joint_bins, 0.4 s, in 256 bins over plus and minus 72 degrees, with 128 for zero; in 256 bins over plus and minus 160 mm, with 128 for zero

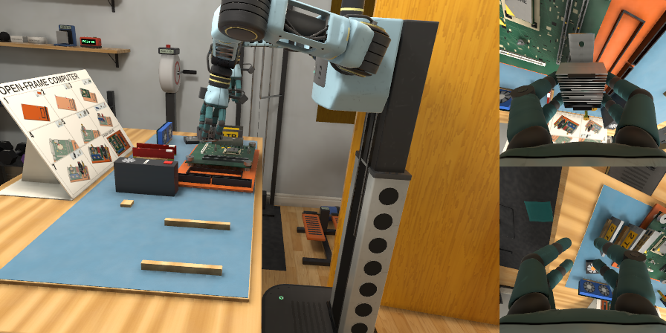R joints 106 79 -107 120 -88 88 111, 399 -322 168, 0 1 -100, -34 94 1, 30, tips 19 -23 131, 19 23 131, -19 23 131, -19 -23 131. L joints 105 25 -111 112 87 -74 13, 426 57 132, 17 6 -98, -30 95 1, 51, tips 19 32 130, 19 -35 131, -19 -34 131, -19 33 131. Torso joints 748. Base. Camera 289 1030 396, 1 -94 -35, -100 -4 6

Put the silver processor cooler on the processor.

128 128 128 128 128 128 128 69 128 128 128 128 128 128 128 128 128 128 128 128 123 103 129 120 125 132 126 83 128 128 128 128 128 128 128 128 128 128 128 128 127 128 128 128
